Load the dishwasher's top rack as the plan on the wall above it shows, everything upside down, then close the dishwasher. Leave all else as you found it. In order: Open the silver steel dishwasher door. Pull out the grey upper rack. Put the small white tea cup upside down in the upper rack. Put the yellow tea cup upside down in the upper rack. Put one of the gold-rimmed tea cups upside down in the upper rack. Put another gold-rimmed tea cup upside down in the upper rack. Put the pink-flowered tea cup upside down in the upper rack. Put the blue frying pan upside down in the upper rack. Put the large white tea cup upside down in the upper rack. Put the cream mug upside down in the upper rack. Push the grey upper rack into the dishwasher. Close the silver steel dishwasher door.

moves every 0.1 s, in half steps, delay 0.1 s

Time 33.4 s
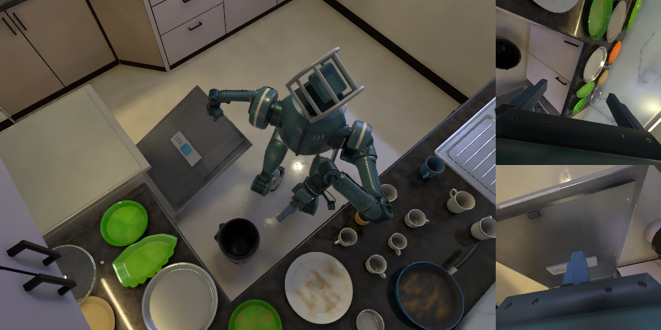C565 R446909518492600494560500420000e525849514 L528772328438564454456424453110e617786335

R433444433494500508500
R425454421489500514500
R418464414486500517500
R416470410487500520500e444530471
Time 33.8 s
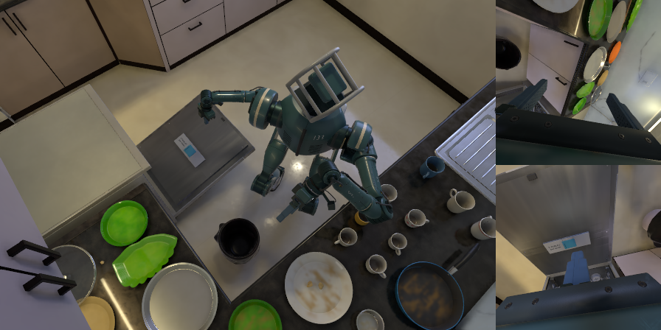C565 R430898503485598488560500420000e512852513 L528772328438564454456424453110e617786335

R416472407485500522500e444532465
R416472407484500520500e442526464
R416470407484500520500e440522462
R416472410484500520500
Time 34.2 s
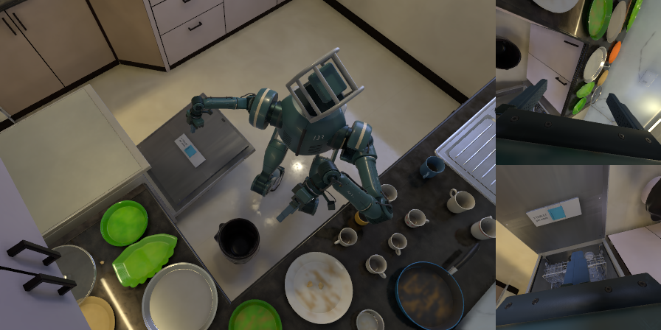C565 R415892485473594479560500420000e502857507 L528772328438564454456424453110e617786335

R416470410485500522500
R417470408485500522500
R416470407484502520500
R417470408484502520500
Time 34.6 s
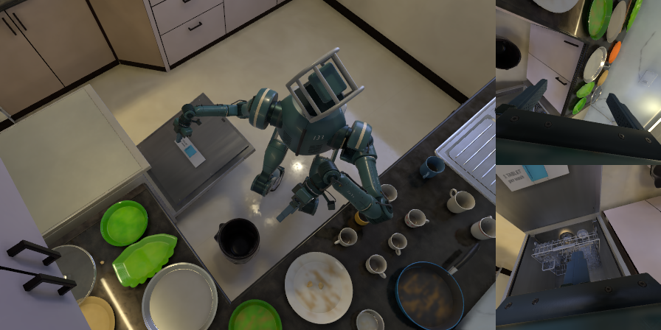C565 R397886466459586469561500420000e489860499 L528772328438564454456424453110e617786335

R417468408485500522500
R419470409485500522500
R418470411484500520500
R419470409484500520500
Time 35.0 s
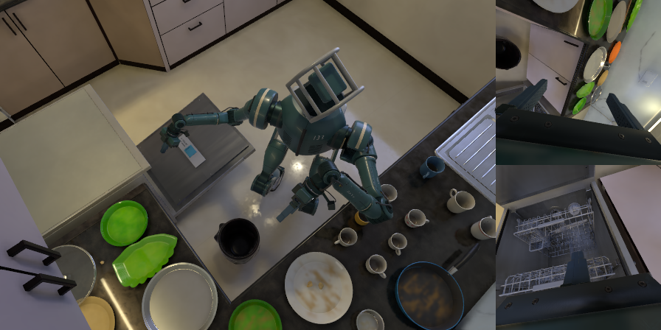C565 R379880446447575460560500420000e477861488 L528772328438564454456424453110e617786335

R417468408485500522500
R419468409485500522500
R422470415485502522500e454482430
R427474421485502519500e458480431
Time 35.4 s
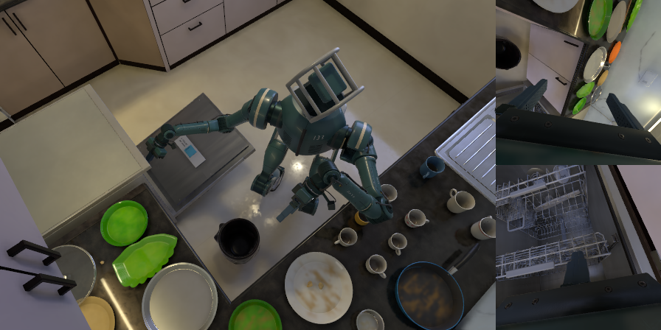C565 R359873424436559451560500420000e463857471 L528772328438564454456424453110e617786335

R446480439489500514500
R466486460494500508500
R484494482498500506500 L500500500
hold
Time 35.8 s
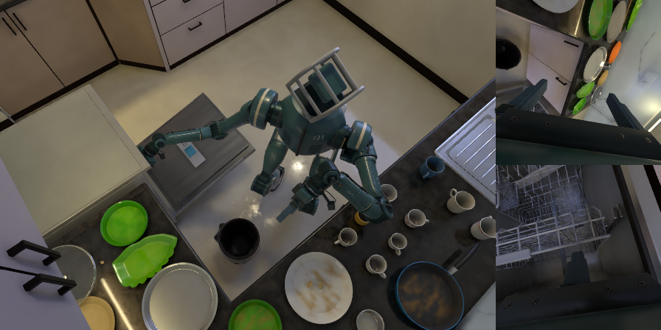C565 R349869413431551448560500420000e458854464 L528772328438564454456424453110e617786335

R501504498500500500500
hold
hold
R494504495
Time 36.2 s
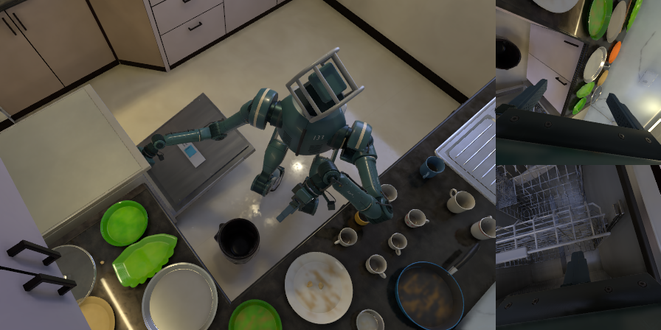C565 R349869413431550448560500420000e458854463 L528772328438564454456424453110e617786335

R485510490
R472518480
R463524473
R458528466
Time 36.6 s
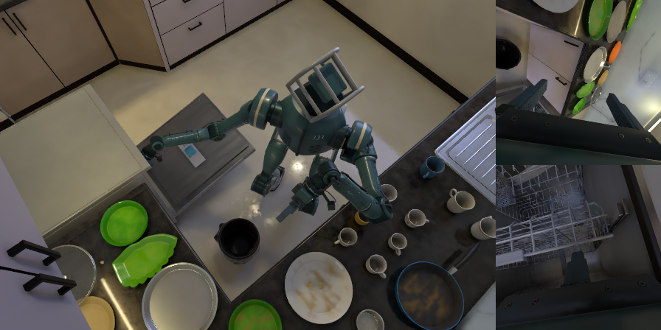C565 R346871410431550448560500420000e455852460 L528772328438564454456424453110e617786335

R457528468
R466526475
R478522485
R502516501
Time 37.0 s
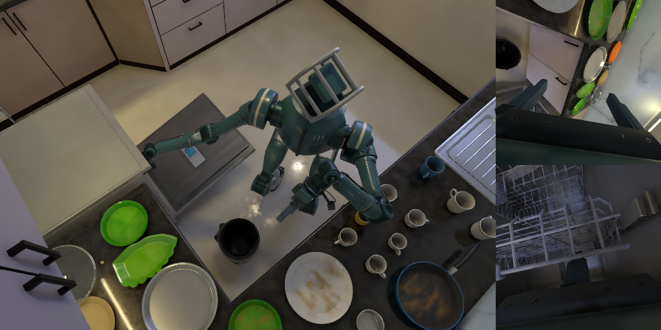C565 R337877404431550448560500420000e448842451 L528772328438564454456424453110e617786335

R522508518
R544504535
R559504545
R575512557
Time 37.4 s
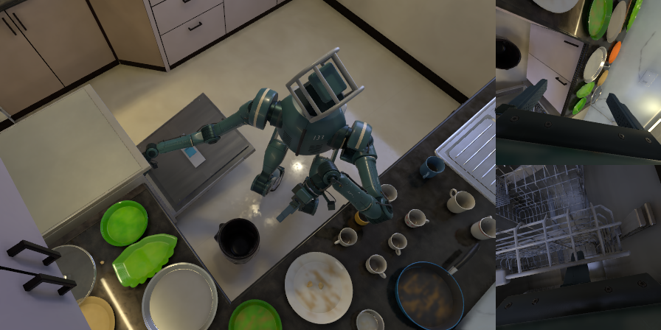C565 R342878408430549448560501420000e454851459 L528772328438564454456424453110e617786335

R582514564501500496500e576562569
R587516567503500493500e574550565
R587518567506500489500e571538562
R589520569510498485500e565526563
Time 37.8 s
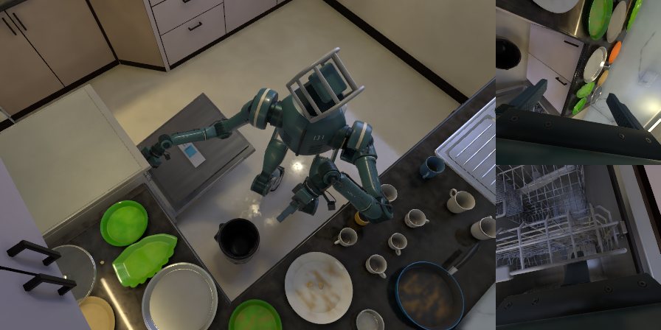C565 R357877419431551449560501420000e466860470 L528772328438564454456424453110e617786335

R590522570511498480500
R590522570512500479500
R590520570512500479500
R590520570513500480500
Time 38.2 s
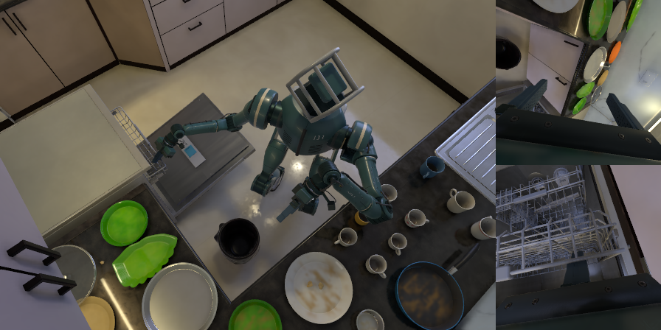C565 R375878434436561453560501420000e479864483 L528772328438564454456424453110e617786335

R592518571512500482500
R593518570511500480500
R593516570512500479500e565494544
R592516571512500479500
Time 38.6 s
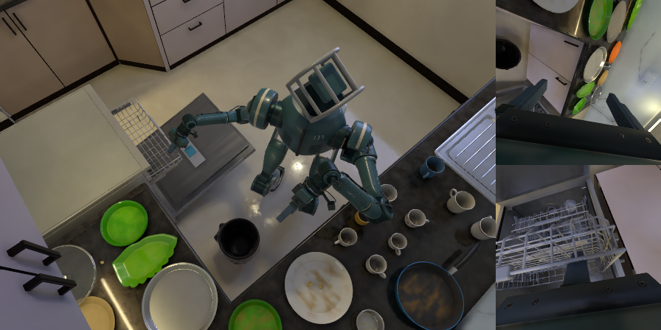C565 R393879449444572459560501420000e491863495 L528772328438564454456424453110e617786335

R592514571512500482500
R592512571512500482500
R590512570512500482500
R582510564510500485500
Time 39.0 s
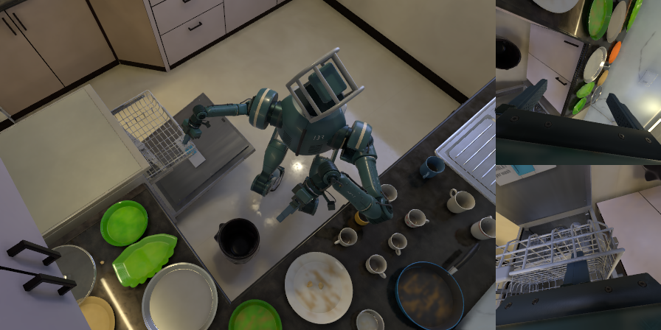C565 R412880463454582466560501420000e505860504 L528772328438564454456424453110e617786335

R573508556507500488500
R557508544505500491500
R542504531
R523492519
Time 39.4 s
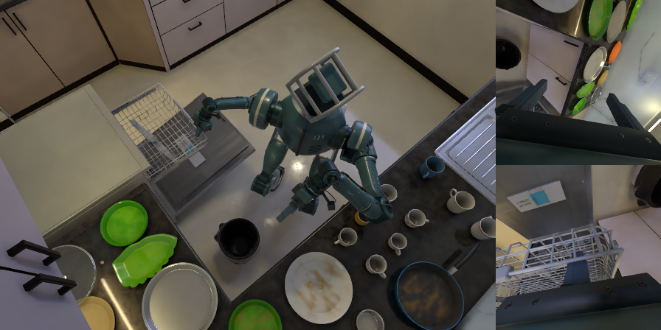C565 R427881475461587471560501420000e517855510 L528772328438564454456424453110e617786335

R511476509
R502446501e481492511
R497426497
R495432496
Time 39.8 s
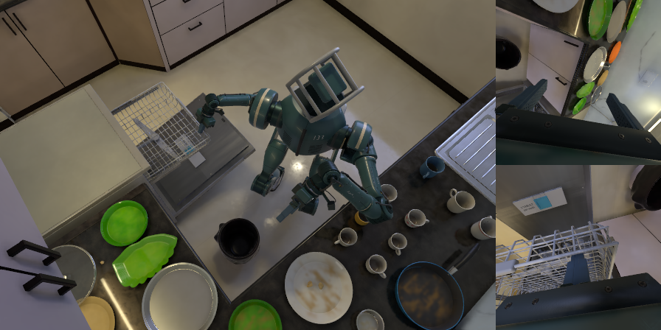C565 R430875477462588472560501420000e519853512 L528772328438564454456424453110e617786335

R497452497
R498474499
hold
hold
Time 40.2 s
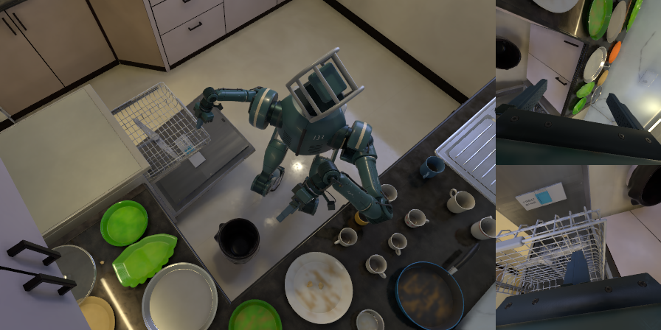C565 R429864476462588471560500420000e513850515 L528772328438564454456424453110e617786335

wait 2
R500500500 L500498500
R500490500e497492500 L500490500e500490500
R500474500e497476500 L500476500e500474500
R500458500e496462502 L500460500e500460500
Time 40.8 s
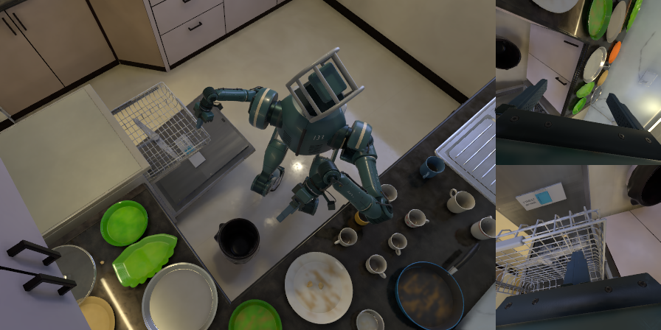C565 R429863476462588471560500420000e513848515 L528771328438564454456424453110e617784335

R500450500e493456502 L500448500e497452500
R500454500e494458501 L500454500e497456500
R500460500e498460499 L500460500e500460500
R500462500e500460500 L500462500e500462500
